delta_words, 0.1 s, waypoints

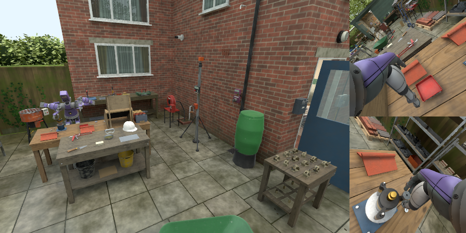R -2151 1120 2920, 1 100 1, -55 1 -83, 29, tips 14 25 124, 24 69 126, 7 68 125, -10 40 60. L -1779 1000 3088, 0 100 0, -41 0 91, 72, tips 15 12 123, 15 -106 124, 6 -44 74, -10 -40 66. Base. Camera 2097, 0 34 94, 100 -1 0

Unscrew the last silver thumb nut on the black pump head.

R near 1 cw 47 tipleft 1 close 8t501505500i499493499m500496500r500500506 L up 1 tipaway 0 close 1t500500500i500500500m500500500r500500500 B500500500
